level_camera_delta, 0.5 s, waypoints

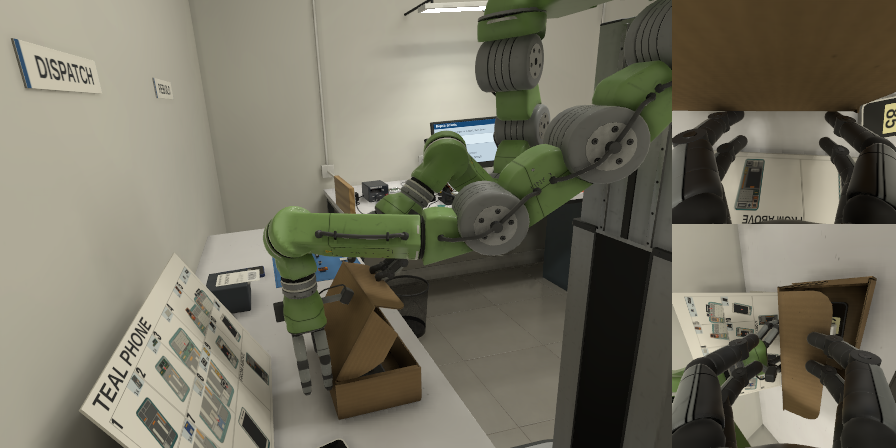R 32 305 730, -65 74 -15, 72 67 16, 53, tips 18 -35 147, 18 34 146, -18 34 146, -18 -35 146. L -78 456 628, 5 100 0, 21 0 -98, 90, tips 18 53 146, 18 -53 146, -18 -53 147, -18 52 147. Base. Camera 1320, -2 29 96, 100 8 0

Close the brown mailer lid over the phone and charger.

R482536496505500476501t500501500i500500501m500501501r500501500 L500500499500500500501t500500500i500499500m500499500r500500500 B500500500
